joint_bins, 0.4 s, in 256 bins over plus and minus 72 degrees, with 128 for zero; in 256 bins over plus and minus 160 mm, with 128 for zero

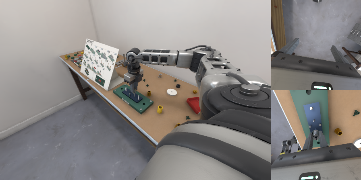R joints 73 70 -79 94 -96 85 21, 437 -397 873, 0 0 -100, 4 -100 0, 21. L joints 134 35 -113 86 124 -97 46, 449 187 1144, 0 0 -100, 0 100 0, 110. Torso joints 385. Base. Head -46 40. Camera 99 -61 1267, 53 -55 -64, -72 -70 0

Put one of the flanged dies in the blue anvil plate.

127 128 128 128 128 127 128 0 128 128 128 128 128 128 128 255 128 128 128 128 128 128
